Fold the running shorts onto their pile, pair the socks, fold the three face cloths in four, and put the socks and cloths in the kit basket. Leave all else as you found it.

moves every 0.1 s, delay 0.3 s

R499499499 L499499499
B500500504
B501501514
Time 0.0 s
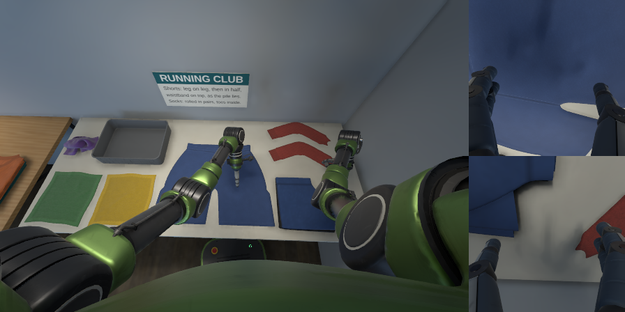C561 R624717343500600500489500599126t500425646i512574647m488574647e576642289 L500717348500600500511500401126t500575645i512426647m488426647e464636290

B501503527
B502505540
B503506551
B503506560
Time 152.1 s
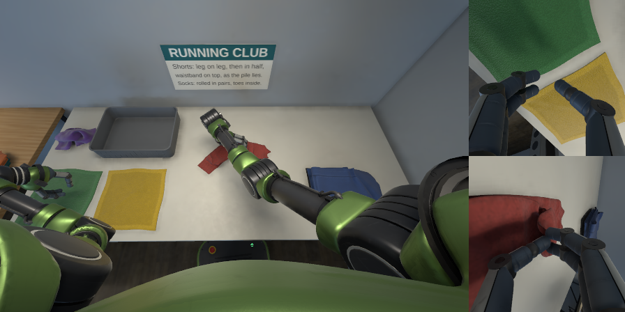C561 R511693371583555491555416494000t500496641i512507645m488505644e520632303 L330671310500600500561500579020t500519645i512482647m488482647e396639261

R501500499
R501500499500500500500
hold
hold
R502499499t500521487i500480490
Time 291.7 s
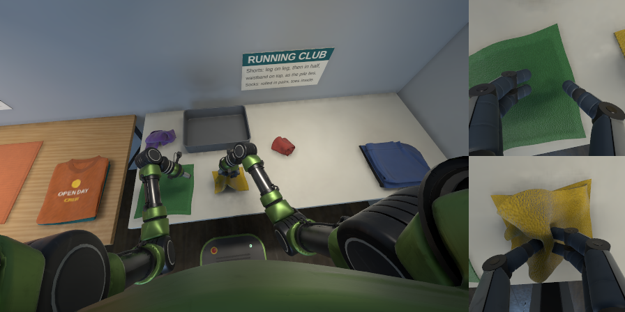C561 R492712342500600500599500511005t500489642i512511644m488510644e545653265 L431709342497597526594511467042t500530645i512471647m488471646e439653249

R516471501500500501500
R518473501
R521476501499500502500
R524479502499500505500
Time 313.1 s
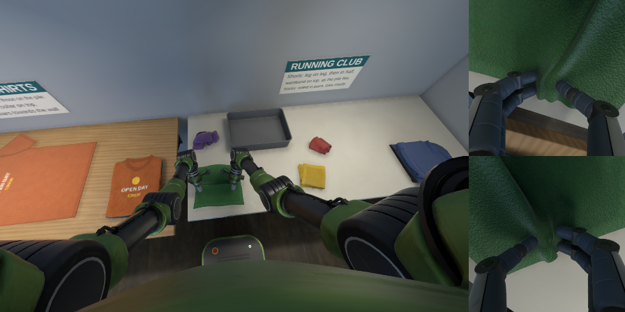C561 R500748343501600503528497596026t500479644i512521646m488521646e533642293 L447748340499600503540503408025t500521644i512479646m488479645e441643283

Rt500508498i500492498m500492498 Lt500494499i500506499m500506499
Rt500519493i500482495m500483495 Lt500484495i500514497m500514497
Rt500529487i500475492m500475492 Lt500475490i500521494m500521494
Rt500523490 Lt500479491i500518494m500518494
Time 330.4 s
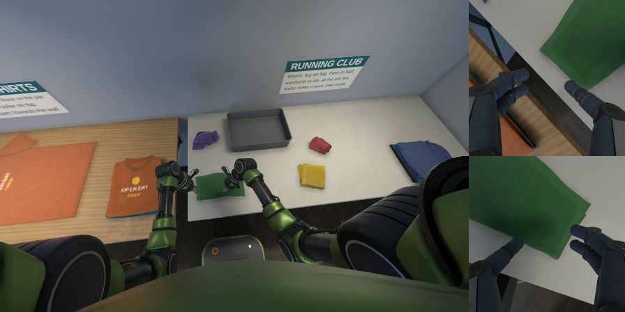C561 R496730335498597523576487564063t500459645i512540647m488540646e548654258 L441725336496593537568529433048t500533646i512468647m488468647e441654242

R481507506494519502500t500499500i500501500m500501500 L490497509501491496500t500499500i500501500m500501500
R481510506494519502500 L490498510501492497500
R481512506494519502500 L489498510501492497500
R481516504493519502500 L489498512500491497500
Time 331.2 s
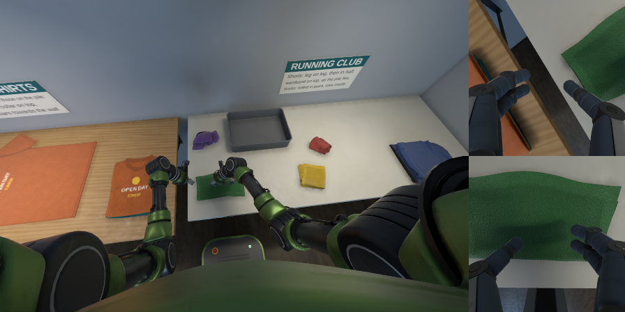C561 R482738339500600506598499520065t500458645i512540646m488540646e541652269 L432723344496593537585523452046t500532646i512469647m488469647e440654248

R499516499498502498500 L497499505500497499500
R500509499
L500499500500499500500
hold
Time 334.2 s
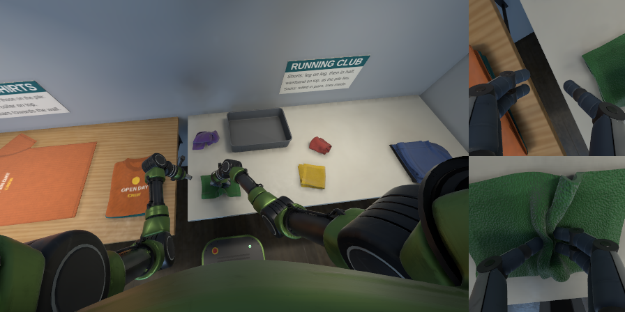C561 R480748340503600500600497509013t500487640i512516643m488517644e535649277 L429723348496593537590520461046t500532646i512469647m488469647e438653252

Rt500487504i500511503m500510503
Rt500487502i500511502m500511502
Rt500489502i500510502m500509502
Rt500491501i500508501m500508501
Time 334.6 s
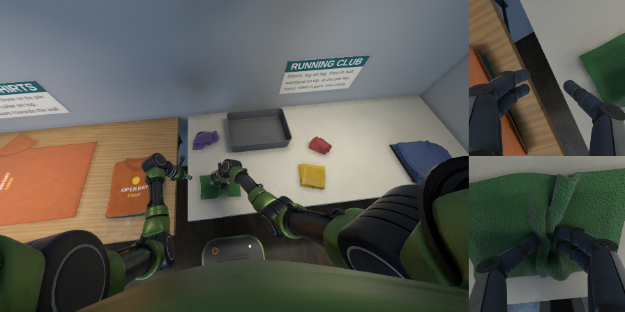C561 R479747340503600500600497509023t500480644i512520645m488520645e535649277 L429723348496593537590520461046t500532646i512469647m488469647e438653253

Rt500493501i500506501
Rt500502500i500498500m500498500
Rt500514497i500489498m500488498
Rt500525492i500480495m500479495
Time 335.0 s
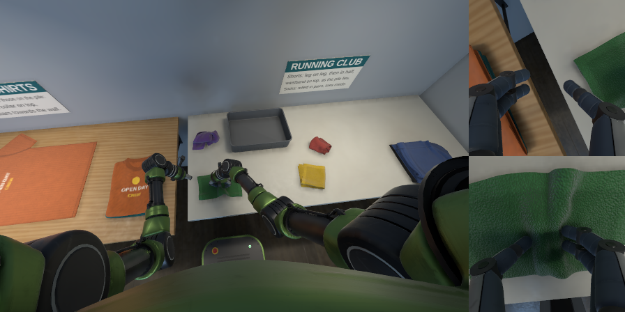C561 R479747340503600500600497509041t500470645i512529646m488529647e535649278 L429723348496593537590520461046t500532646i512469647m488469647e438653253

Rt500530487i500475492m500475492
Rt500519493i500483495m500483495
Rt500507499i500492499m500492498
Rt500504500i500495500m500495499
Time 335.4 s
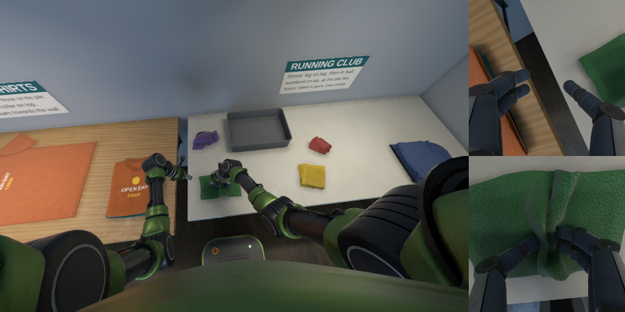C561 R480748340503600500600497509014t500486641i512517644m488517644e535649277 L429723348496593537590520461046t500532646i512469647m488469647e438653253

Rt500500501i500498501m500499500
Rt500493503i500505502m500505502
Rt500488504i500509502m500509502
Rt500488503i500510502m500510502
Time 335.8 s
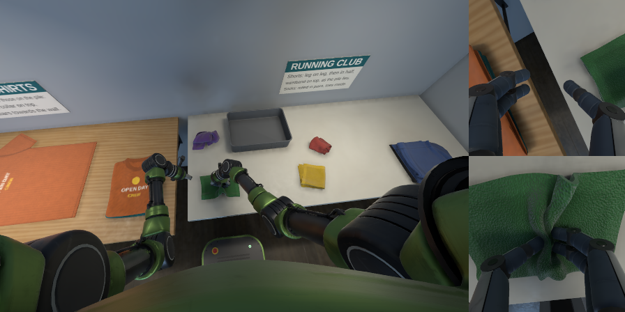C561 R480747340503600500600497509008t500489641i512514644m488513644e535649277 L429723348496593537590520461046t500532646i512469647m488469647e438653252

Rt500489503i500509502m500509502
Rt500491502i500507502m500508502
Rt500492502i500506502
Rt500498501i500501501m500501501
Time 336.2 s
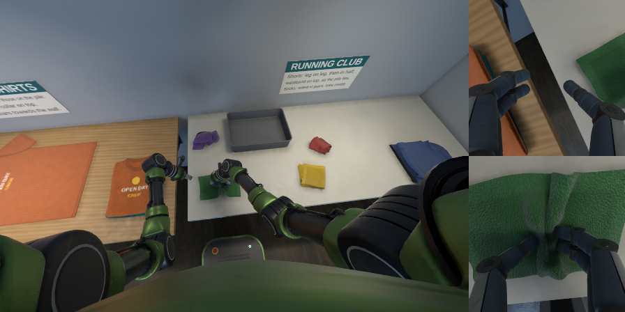C561 R479747340503600500600497509024t500479644i512521645m488520646e535649277 L429723348496593537590520461046t500532646i512469647m488469647e438653253

Rt500508498i500494499m500494499
Rt500519494i500486496m500485496
Rt500527488i500479492m500478492
Rt500519491i500484494m500484494
Rt500509497i500491498m500492498
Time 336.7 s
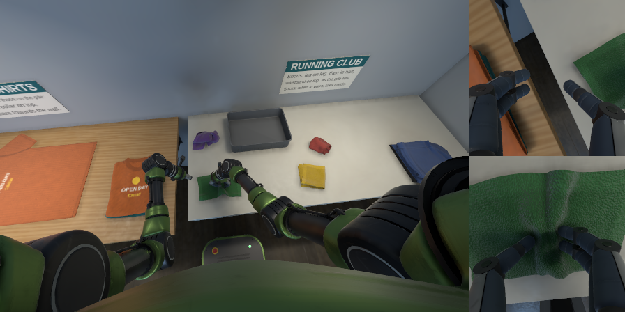C561 R479747340503600500600497509032t500475645i512524647m488524647e535649278 L429723348496593537590520461046t500532646i512469647m488469647e438653253

Rt500504500i500495500m500496500
Rt500502500i500496500m500497500
Rt500501501i500497500m500498500
Rt500502500
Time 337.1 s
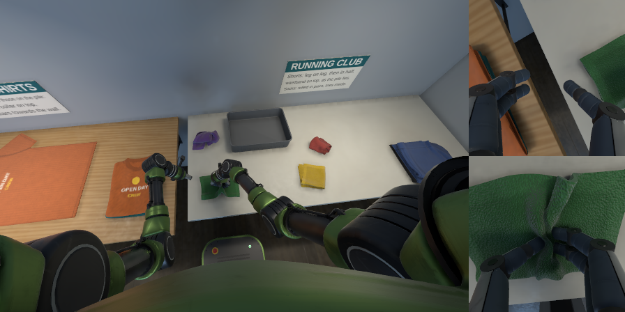C561 R480748340503600500600497509007t500489641i512514643m488513644e535649277 L429723348496593537590520461046t500532646i512469647m488469647e438653252

Rt500506499i500494499m500495499
Rt500509497i500492498m500493498
Rt500517492i500485494m500486494
Rt500521488i500481492m500481492
Rt500523486i500479491m500480490
Rt500524486
Ri500480491
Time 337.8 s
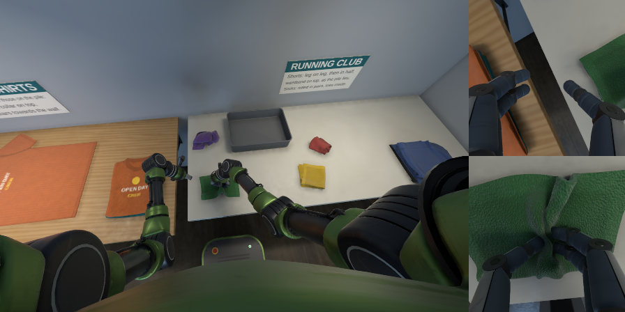C561 R480747340503600500600497509005t500490642i512512644m488511644e535649277 L429723348496593537590520461046t500532646i512469647m488469647e438653253

Rm500481491
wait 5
R502494499501500501500
R502485499502499501500
R503473499503498502500m500481491
R505465500505496502500i500481492
R508461502507493502500m500481491
R512461504508491501500
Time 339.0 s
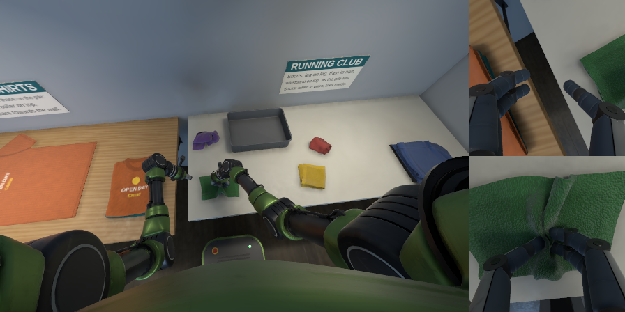C561 R480746340502600501600498509002t500491642i512510644m488510644e537650275 L429723348496593537590520461046t500532646i512469647m488469647e438653252

R516465507509488500500i500481491
R521469510509486499500t500524486m500481491
R524474512509484498500
R526477513509484498500
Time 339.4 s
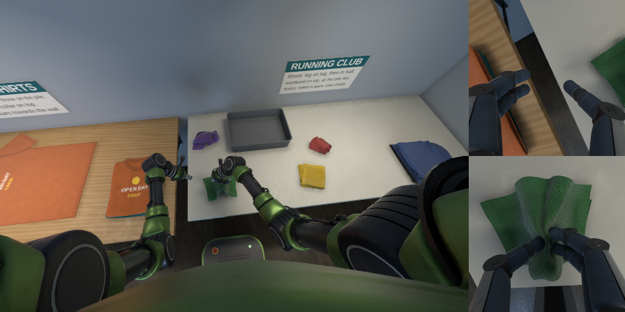C561 R482733341500600509599499516002t500490642i512510644m488509644e542652268 L429723348496593537590520461046t500532646i512469647m488469647e438653252

R527480514509483497500
R528482515509483497500
R528484515508483496500
R528486515506483496500
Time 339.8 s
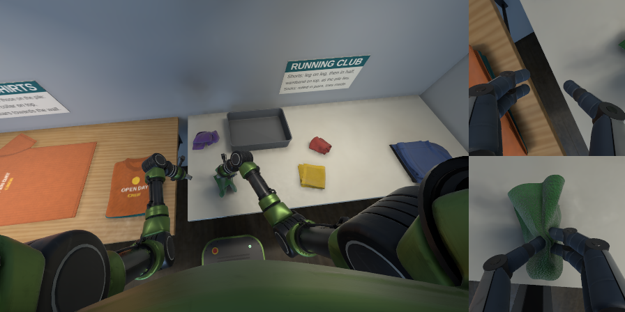C561 R490723345499598520594495534001t500491642i512510644m488509644e545653264 L429723348496593537590520461046t500532646i512469647m488469647e438653252

R528487516505482495500
R527488517505482495500
R526489516504482494500
R526490516504482493500
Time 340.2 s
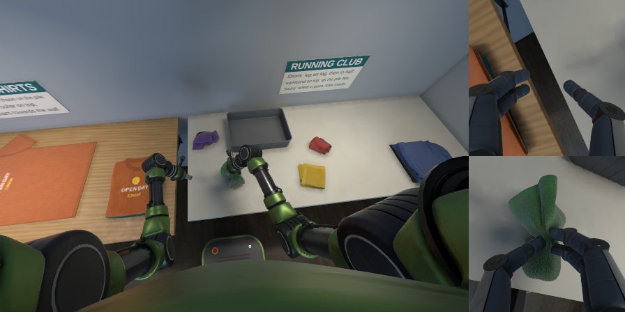C561 R500717351497596529585487552001t500491642i512510644m488508644e547653264 L429723348496593537590520461046t500532646i512469647m488469647e438653252

R525490515504483493500
R525491516504483493500i500481491
R524492515504483493500
R525493516504482493500
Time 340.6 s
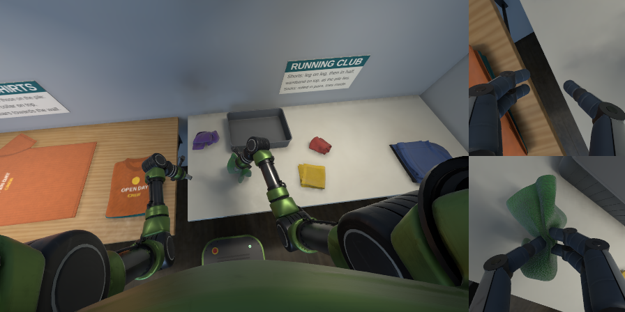C561 R508713357496594533572480566000t500491642i512510644m488508644e547652267 L429723348496593537590520461046t500532646i512469647m488469647e438653252

R525493516504482493500
R526494516504483493500
R526495515504483492500
R527496515504483492500
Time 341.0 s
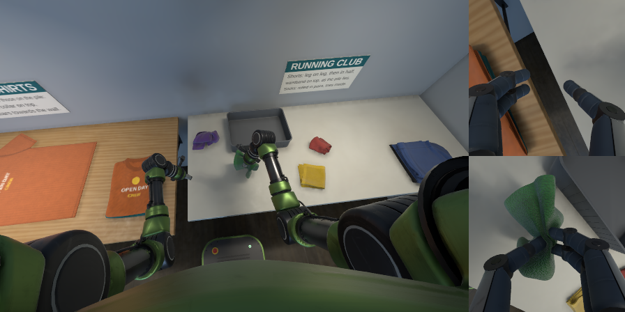C561 R518710363496593537552470580000t500491642i512510644m488508644e547652272 L429723348496593537590520461046t500532646i512469647m488469647e438653252

R529497515504483492500
R531497516504483493500
R534498516503483492500
R536499515503483492500
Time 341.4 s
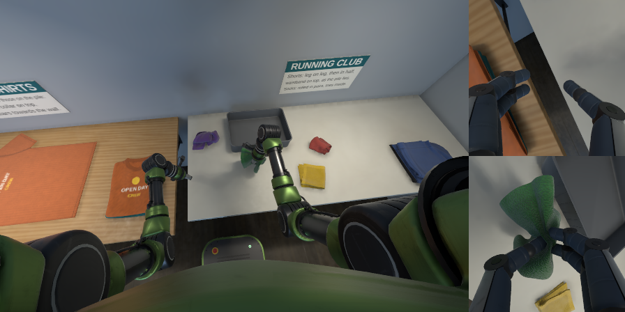C561 R526709369496591541533463587000t500492642i512510644m488507644e548651276 L429723348496593537590520461046t500532646i512469647m488469647e438653252

R534499514502485492500i500480491
R530500511502487493500
R524499509501490494500m500483491
R518499506501492496500
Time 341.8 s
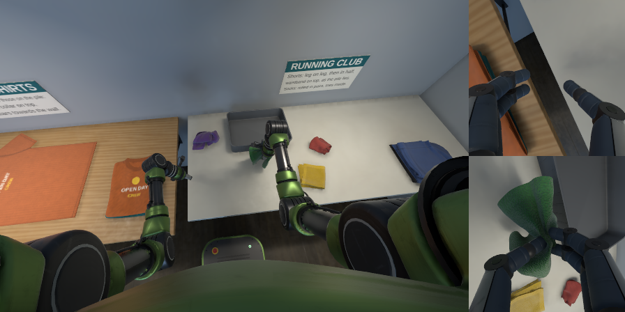C561 R539708375495590544508457590000t500492641i512510644m488507644e549649280 L429723348496593537590520461046t500532646i512469647m488469647e438653252

R511498504
R505499501
hold
R500500499500500499500
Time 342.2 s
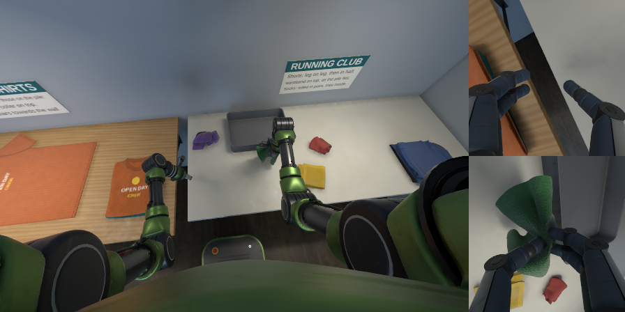C561 R548708379495589545492455589000t500492641i512510644m488507644e551648283 L429723348496593537590520461046t500532646i512469647m488469647e438653252

hold
hold
hold
hold
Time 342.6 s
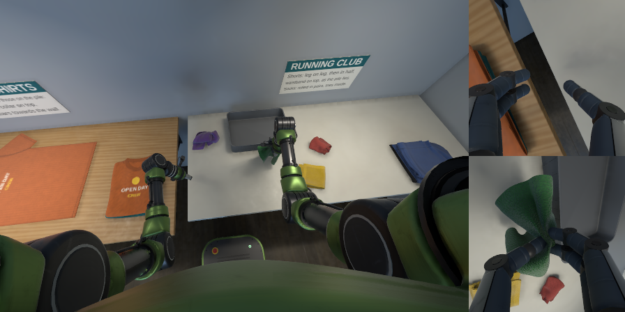C561 R550708380495589545491455589000t500492641i512510644m488507644e551648284 L429723348496593537590520461046t500532646i512469647m488469647e438653252

hold
hold
hold
hold
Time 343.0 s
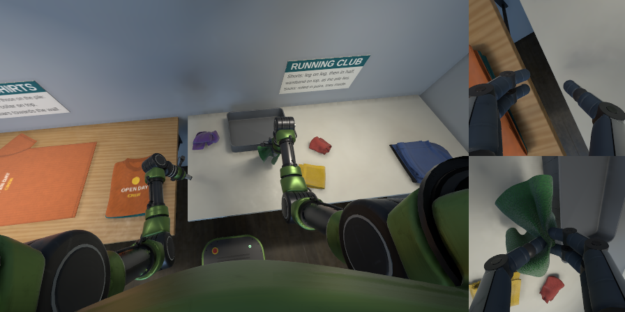C561 R550708380496589545491455589000t500492641i512510644m488507644e551648284 L429723348496593537590520461046t500532646i512469647m488469647e438653252

hold
hold
hold
hold
